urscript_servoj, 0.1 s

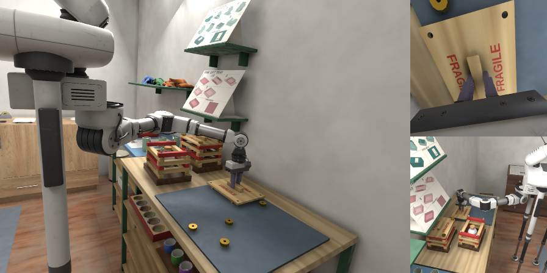R joints -40 92 98 83 87 82 47, 824 -13 47, 0 0 -100, -100 0 0, 21. Torso joints 646. Base. Camera 116 -753 490, 55 80 -21, 83 -55 9
servoj([-0.7002, 1.6080, 1.7060, 1.4558, 1.5158, 1.4367, 0.8228])
rq_move(205)
set_torso([0.646])
set_base([0.000, 0.000, 0.0000])

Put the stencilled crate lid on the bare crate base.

servoj([-0.7376, 1.6416, 1.6524, 1.4915, 1.4923, 1.4899, 0.8242])
rq_move(235)
